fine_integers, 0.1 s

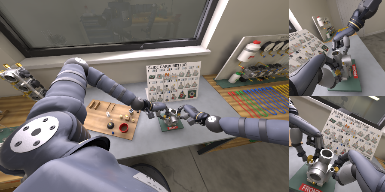R 515 27 83, 1 36 -93, 76 60 24, 10, tips 14 32 124, 23 57 125, 6 57 125, -10 41 57, -22 41 51. L 450 103 82, 6 -40 -91, -87 42 -24, 11, tips 16 -35 124, 24 -61 125, 6 -60 125, -10 -42 56, -22 -42 51. Base. Head 32 48. Camera 117 42 631, 56 36 -74, 54 -84 0
51533,2669,8294,-12383,-26798,-5030,1035,1368,3194,12383,2335,5739,12533,585,5718,12490,-995,4092,5686,-2163,4140,5099,45037,10323,8243,15008,-25073,5739,1078,1562,-3455,12374,2392,-6065,12537,599,-6002,12515,-993,-4243,5607,-2198,-4171,5106,0,0,0,5660,8383

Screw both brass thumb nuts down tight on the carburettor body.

51495,2758,8272,-12227,-26866,-5015,10,1583,4392,12034,2188,5091,12284,604,5170,12231,-990,4173,5656,-2108,4096,5098,45023,10317,8356,15131,-25007,5767,0,1610,-4387,12027,2325,-5573,12336,599,-5607,12317,-1003,-4256,5606,-2155,-4150,5123,-4,0,2,5654,8383
